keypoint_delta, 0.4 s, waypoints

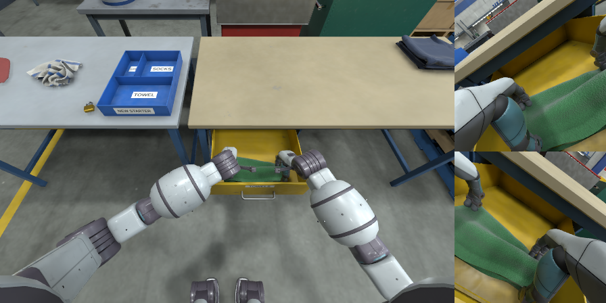R 253 784 375, 0 99 -14, 0 14 99, 72, tips 21 11 153, 30 104 154, 6 104 155. L 15 783 401, 0 100 -4, 1 -4 -100, 73, tips 22 -11 153, 30 -104 155, 6 -104 154. Base. Head 0 58. Camera 1440, 0 85 53, 100 0 0

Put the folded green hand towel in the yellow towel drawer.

R500501513500499494500501503t500500500i501501501m500501499 L500500500500500505500500496t500501500i500500500m500499500 B500500500 E501500
